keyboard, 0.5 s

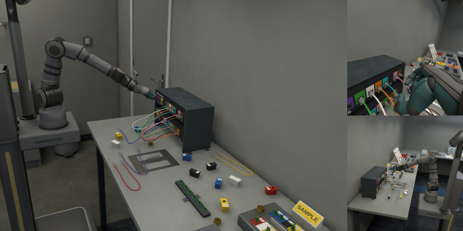R -84 446 1376, 56 74 37, 66 -13 -74, 12, tips 14 22 90, 15 57 91, 5 37 62. Base. Camera 706, 2 36 93, 100 -5 0

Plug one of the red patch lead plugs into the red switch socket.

> a13 r4 s40 i1 q13 j1
